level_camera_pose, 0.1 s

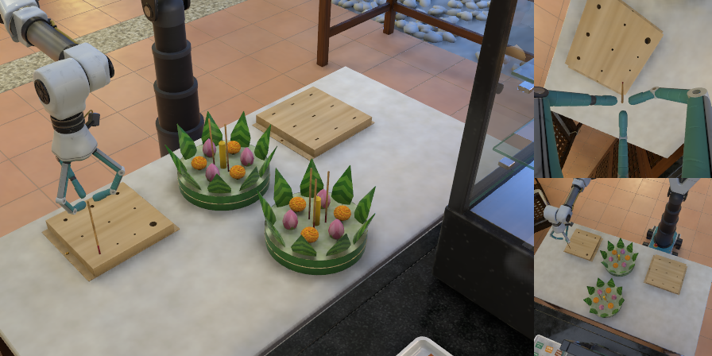R -375 902 1042, 2 100 -3, 68 -3 -74, 22, tips 0 -17 167, 15 8 168, -15 9 168. Base. Camera 1056, -1 62 78, 100 1 0
R406725511502600497568497426022t500500500i500500500m500500500 B500500500

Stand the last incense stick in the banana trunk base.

R406726511501600497567497426022i499500500
